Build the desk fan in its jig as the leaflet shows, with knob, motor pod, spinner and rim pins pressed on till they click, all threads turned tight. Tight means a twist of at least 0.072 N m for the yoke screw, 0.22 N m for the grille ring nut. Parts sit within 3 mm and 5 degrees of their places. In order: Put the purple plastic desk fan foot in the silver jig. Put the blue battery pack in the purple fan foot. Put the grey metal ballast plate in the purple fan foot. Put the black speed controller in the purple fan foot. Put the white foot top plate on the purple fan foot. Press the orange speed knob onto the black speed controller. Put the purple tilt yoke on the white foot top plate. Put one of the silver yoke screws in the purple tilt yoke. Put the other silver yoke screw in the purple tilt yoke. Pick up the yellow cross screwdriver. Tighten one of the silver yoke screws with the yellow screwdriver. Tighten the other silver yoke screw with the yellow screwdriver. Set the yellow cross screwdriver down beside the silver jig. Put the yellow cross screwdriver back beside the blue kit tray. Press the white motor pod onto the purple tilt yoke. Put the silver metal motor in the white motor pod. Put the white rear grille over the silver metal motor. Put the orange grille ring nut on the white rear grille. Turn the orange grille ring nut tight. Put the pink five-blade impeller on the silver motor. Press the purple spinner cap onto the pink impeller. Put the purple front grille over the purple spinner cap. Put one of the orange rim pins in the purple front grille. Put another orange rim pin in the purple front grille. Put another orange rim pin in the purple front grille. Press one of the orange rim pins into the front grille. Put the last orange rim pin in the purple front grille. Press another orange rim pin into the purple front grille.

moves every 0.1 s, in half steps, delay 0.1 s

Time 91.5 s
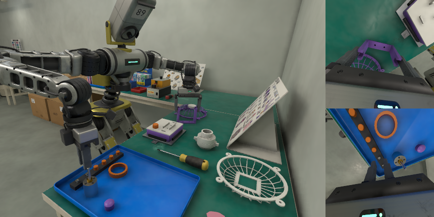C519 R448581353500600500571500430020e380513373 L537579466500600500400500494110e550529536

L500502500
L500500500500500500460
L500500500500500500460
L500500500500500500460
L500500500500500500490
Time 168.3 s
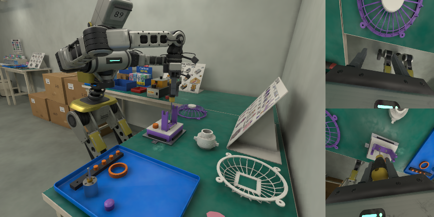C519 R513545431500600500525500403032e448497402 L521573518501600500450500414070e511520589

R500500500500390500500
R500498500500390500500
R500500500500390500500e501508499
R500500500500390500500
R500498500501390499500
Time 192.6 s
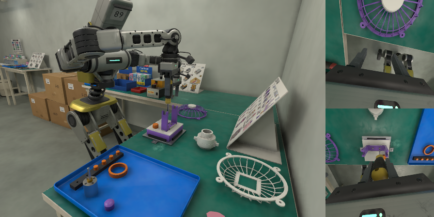C519 R509544423500600500492500400032e442498396 L522573518501600500450500414070e511520589

R499500499500390500500
R500500500500390500500
R500500500499390499500e501508499
R500500500500390500500
R501498499500390500500e501502501
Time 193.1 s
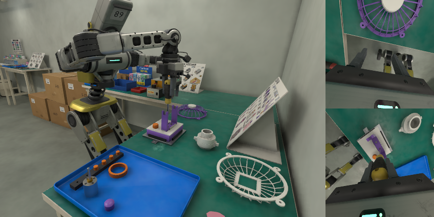C519 R509544423500600500580500440032e443501395 L522573518501600500450500414070e511520589

R501500499500390500500
R501500499499388499500
R500500500499388499500e503502500
R500500500499390499500
R500500500500390500500
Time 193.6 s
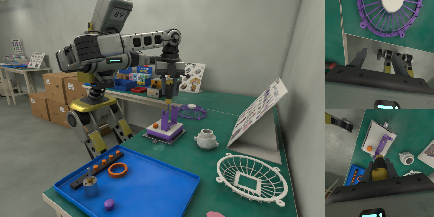C519 R509544423501600500593499537032e443502395 L522573517501600500450500414070e511520589

R500500500499390501500
R501500501500396500500e501502501
R501506501500434500500
R500512500
R500510500500496500500
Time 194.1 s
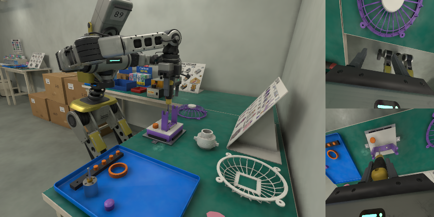C519 R509545423500600500547500588032e444503396 L522573518501600500450500414070e511520589

R500506500500500500500
hold
hold
R499506499500546500500
R499506499500590500500
R499506499500610500500e500494500
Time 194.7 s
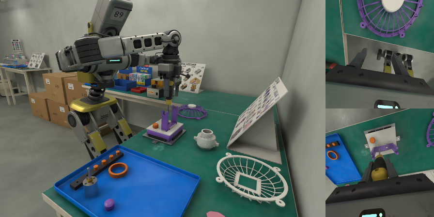C519 R509546423501600500565500576032e443504395 L521573518501600500450500414070e511520589

R500506500500612500500
R499506499501612501500
R499506499501612501500
R499506499501612501500e497492500
R499506501501612501500
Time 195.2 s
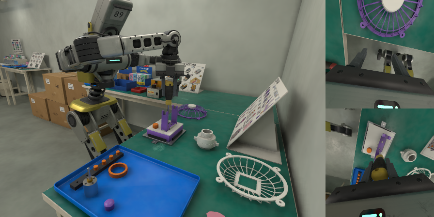C519 R509546423501600500599499486032e443502395 L521573518501600500450500414070e511520589

R499506501501614501500
R499506501501612501500
R499506501501612501500e497492500
R499506501501612501500
R499506501501612501500
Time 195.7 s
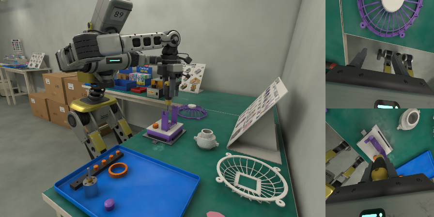C519 R509546423501600499540499408032e442500395 L521573517501600500450500414070e511520589

R500506500501612501500e500492503
R500506500501612501500
R500506500501614501500
R499506501501614501500
R499506501501612501500e499490501
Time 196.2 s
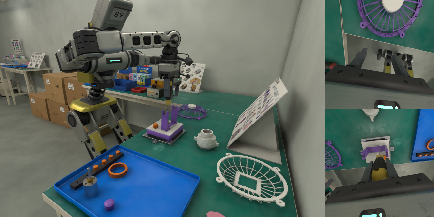C519 R509546423501600499442500418032e442498396 L521573518501600500450500414070e511520589

R501506501501612501500
R501506501501612501500
R500506500503612500500e499492501
R500506500501612499500
R500506500500612500500
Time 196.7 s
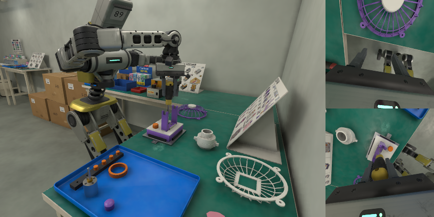C519 R509546423501600500400501506032e442495397 L521573518501600500450500414070e511520589

R501504501501604501500e498488504
R500498500500568500500
R500492500500520500500
R500490500500460500500
R500492500500414500500
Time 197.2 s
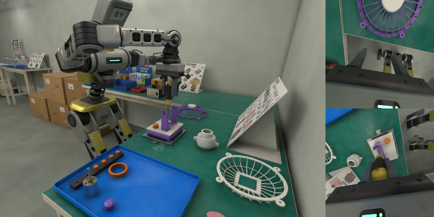C519 R509545423500600500418501557032e442493397 L522573517501600500450500414070e511520589

R500498500500394500500
R499500501500390500500e500508497
R499500501500390500500
R500500500500390500500
R499500499500390500500e500508497
